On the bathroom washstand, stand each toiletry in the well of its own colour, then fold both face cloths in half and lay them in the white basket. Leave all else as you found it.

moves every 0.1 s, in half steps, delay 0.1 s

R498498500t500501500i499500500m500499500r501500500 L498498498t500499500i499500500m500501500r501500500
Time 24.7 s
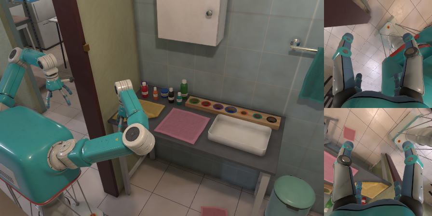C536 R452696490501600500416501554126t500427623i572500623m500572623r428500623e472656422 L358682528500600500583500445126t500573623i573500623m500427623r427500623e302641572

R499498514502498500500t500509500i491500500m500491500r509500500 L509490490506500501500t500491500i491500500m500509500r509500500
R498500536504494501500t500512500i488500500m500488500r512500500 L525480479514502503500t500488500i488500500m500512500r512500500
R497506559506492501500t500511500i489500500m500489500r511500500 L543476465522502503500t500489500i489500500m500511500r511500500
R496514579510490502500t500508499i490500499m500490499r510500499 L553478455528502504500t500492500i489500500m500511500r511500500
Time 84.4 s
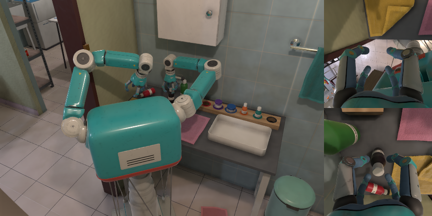C536 R506728616500600500405500468053t500467623i534500623m500533623r467500623e565670576 L455684548463589525592531525055t500534623i535500623m500465623r465500623e403629529

R500538498i496500500m500495500r505500500
R500518498t500504500i496500500m500495500r505500500
R500504498t500504500i496500500m500495500r505500500
Rt500504500i496500500m500495500r505500500
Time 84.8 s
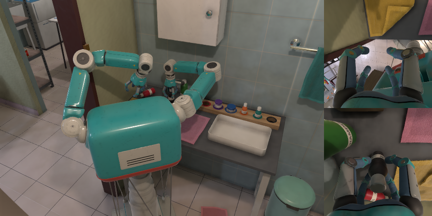C536 R506735616500600500405500468043t500471623i529500623m500528623r472500623e565674577 L455684548463589525592531525055t500534623i535500623m500465623r465500623e403629529

Rt500499500i496500500m500495500r505500500
Ri501500500m500495500r505500500
Ri501500500m500494500r505500500
Rt500503499i495500499m500495498r505500498
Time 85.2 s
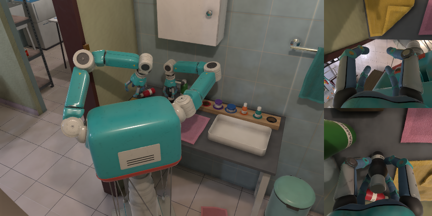C536 R506735616500600500405500468038t500471623i527500623m500523624r477500623e565674577 L455684548463589525592531525055t500534623i535500623m500465623r465500623e403629529

Rt500510497i485500495m500486494r513500494
R502494498t500514495i479500492m500482490r518500491
R508478494i481500492
R520460486500502500500
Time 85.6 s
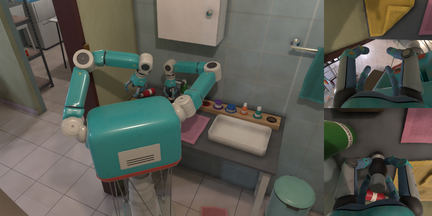C536 R506735616500600500405500468034t500473622i526500623m500520622r479500622e565674576 L455684548463589525592531525055t500534623i535500623m500465623r465500623e403629529

R546456471500508500500m500484492
R571458457500512500500t500513495i481500492m500483492r517500492
R587464450500514500500t500515494i478500490m500481490r520500490
R590466447500514500500t500517493i476500488m500478488r522500488
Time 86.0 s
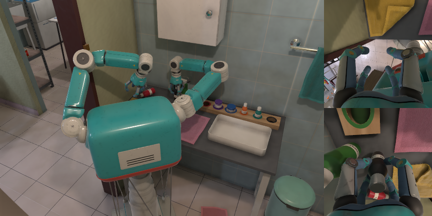C536 R517726610500600500403500474033t500474622i526500623m500520622r479500622e574670569 L455684548463589525592531525055t500534623i535500623m500465623r465500623e403629529

R592468449500512500500i475500487m500477487r523500487
R593468452500512500500
R595468454500512500500
R595468454500510500500
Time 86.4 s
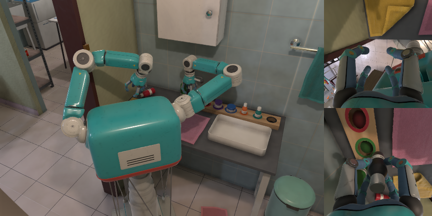C536 R537720599500600500401500484033t500474622i525500622m500520622r480500622e587665550 L455684548463589525592531525055t500534623i535500623m500465623r465500623e403629529

R596468456500510500500
R596468456500510500500
R598468459500512500500e517500416
R597468461498510498500t500517492m500478488r522500488
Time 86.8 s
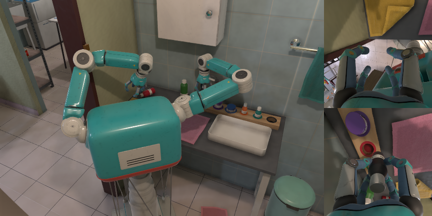C536 R558714589499600501400499492033t500474622i525500622m500520622r480500622e594662529 L455684548463589525592531525055t500534623i535500623m500465623r465500623e403629529

R597470463500510498500
R597470461500510500500
R599470461500510500500
R599472461500510498500
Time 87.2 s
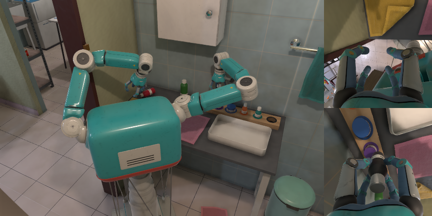C536 R579709581499600501400499499032t500474622i525500622m500520622r480500622e596663513 L455684548463589525592531525055t500534623i535500623m500465623r465500623e403629529

R599476461498510498500e498506456
R600478459500510498500e498508465
R600482459500510500500e497504469
R600484459500510500500e497500477
